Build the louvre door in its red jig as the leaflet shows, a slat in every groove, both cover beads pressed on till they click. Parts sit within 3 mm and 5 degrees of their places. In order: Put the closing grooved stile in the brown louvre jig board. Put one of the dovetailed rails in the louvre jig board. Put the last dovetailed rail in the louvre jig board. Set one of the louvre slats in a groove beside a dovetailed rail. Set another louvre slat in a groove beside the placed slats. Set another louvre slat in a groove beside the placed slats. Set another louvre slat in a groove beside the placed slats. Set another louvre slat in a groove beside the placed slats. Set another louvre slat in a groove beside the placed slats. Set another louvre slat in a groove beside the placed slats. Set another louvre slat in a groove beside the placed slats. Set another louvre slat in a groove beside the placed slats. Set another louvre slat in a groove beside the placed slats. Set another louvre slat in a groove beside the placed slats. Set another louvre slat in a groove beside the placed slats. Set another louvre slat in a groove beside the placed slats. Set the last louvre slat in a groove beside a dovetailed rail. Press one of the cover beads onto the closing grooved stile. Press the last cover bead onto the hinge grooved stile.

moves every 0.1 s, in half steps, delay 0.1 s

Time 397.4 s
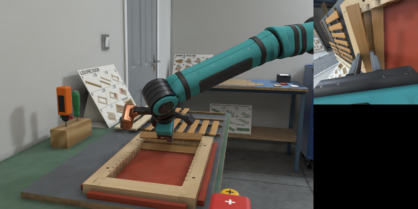C511 R507579500518571568485571431025

R501502498
hold
hold
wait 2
R503498503
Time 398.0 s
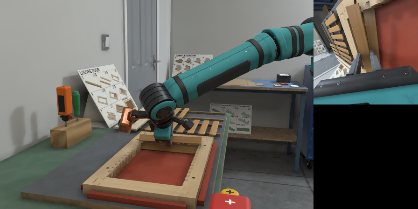C511 R506581498519570568483571432025

R501498506
hold
hold
R502498501
hold
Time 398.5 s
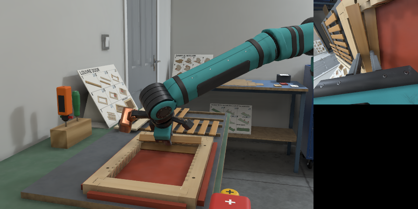C511 R506581498519570568483571432025

hold
R501502496498500500500
R500504492
R500508490
R498508490498500500500
hold
